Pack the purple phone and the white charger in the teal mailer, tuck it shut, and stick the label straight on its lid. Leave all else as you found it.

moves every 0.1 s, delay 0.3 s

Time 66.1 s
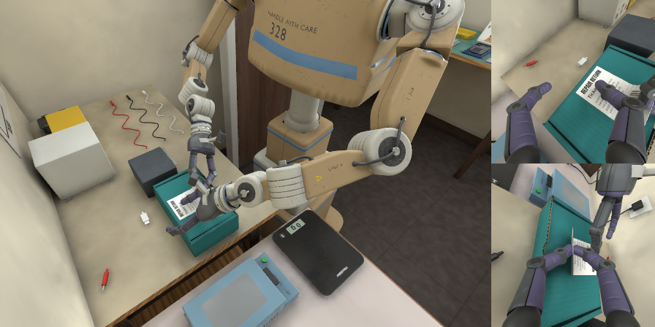C544 R470643369508551414438436456000t500494645i500505645e456606486 L459642345421560513521507597070t500544646i500457646e567592350

Rt500514493i500479488 L503511501
Rt500505498i500492497 L501508501
R500497500t500499500i500501500 L501506501
Rt500497500i500503500
R499496499500499500500t500495500i500505500
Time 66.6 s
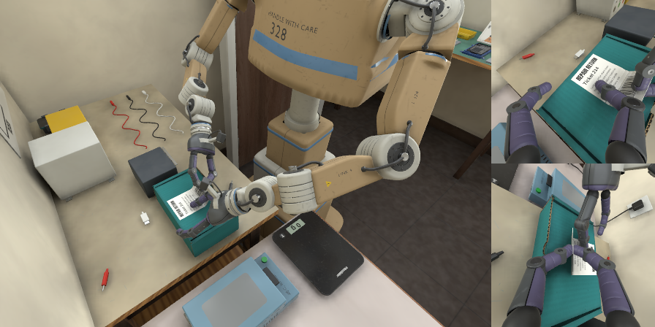C544 R470644369508551415438436456000t500494645i500505645e456606486 L463646346421559514522506597070t500544646i500457646e572595351

R499496499501498500500t500492500i500508500
R499496499502497501500t500492501i500507501 Lt500500501
R499496498504494503500t500493501
R500497498507490505500t500495501
R500497498509487507500t500496501
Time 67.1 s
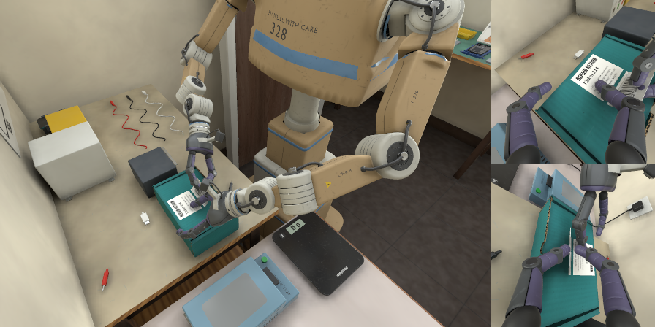C544 R470643368510552415439436454008t500487645i500511646e455605485 L463646346421559515522505597070t500544646i500457646e571595351

R500497498510486507500i500501500
R500497498510486507500
R500496499509488506500
R500493500506491504500t500501500
R501491502504495502500t500502500
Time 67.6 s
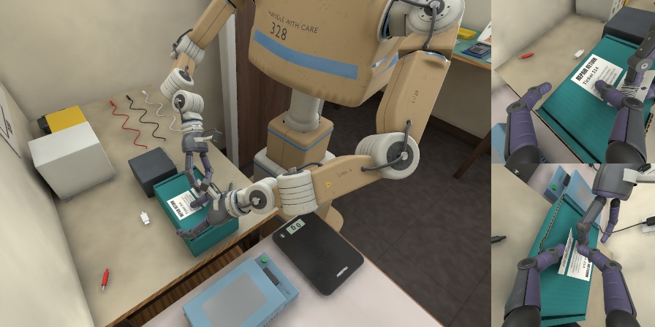C544 R469642367519564425456437436017t500480646i500514646e450598477 L463646346421559515522505597070t500544646i500457646e571595351

R503487504t500504499
R505484507t500505499e493492500
R508483510t500507498
R508484512t500507498 Lt500493500
R506488511t500505498 Lt500495500
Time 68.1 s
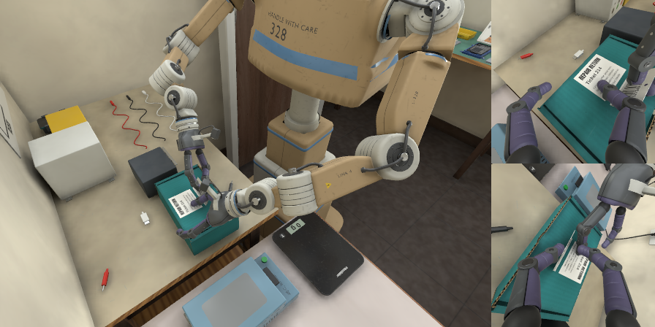C544 R470639368523571433467441427020t500478648i500515646e447591470 L463646346421559516522504597075t500548646i500457646e571595351

R505492508 L502505500
Lt500493500
Lt500493501
Lt500492501
R502497502
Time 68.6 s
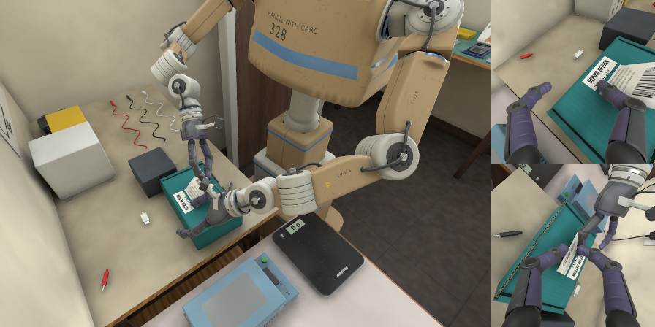C544 R472634372523570433467440427014t500484646i500515646e445590472 L463646346421559515522504597073t500547646i500457646e571595351

Lt500491500
Rt500501499
Rt500499500
Rt500498501 Lt500492500
hold
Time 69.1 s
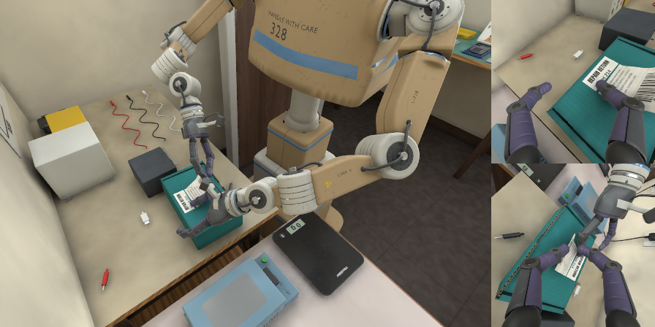C544 R473633372523570433467441427012t500486645i500515646e444590473 L463646347421559515522505597071t500545646i500457646e571595351

R500500501
R501502501 Lt500491500
R502505501
R502509501
R503512501
